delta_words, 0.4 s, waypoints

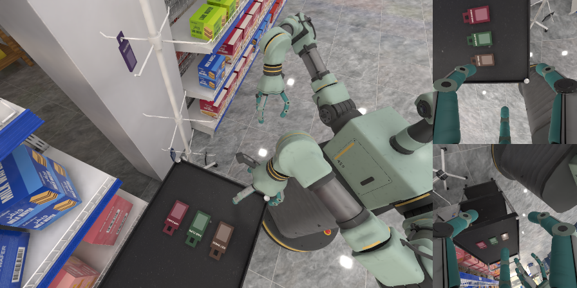R 190 582 468, 5 91 -42, 40 -40 -82, 95, tips 0 -60 147, 46 27 147, -46 27 147. L 107 580 172, -23 97 -4, -2 3 100, 115, tips 0 68 148, 56 -32 148, -55 -32 148. Camera 1678, -1 87 50, 100 1 0

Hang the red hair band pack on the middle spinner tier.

R left 38 down 30 away 4 tipnear 21 ccw 3 tipright 2 close 29t500514500i487492500m513492500 L left 97 down 51 near 9 tipnear 4 cw 17 tipleft 12 open 15t500504498i508496498m492496498
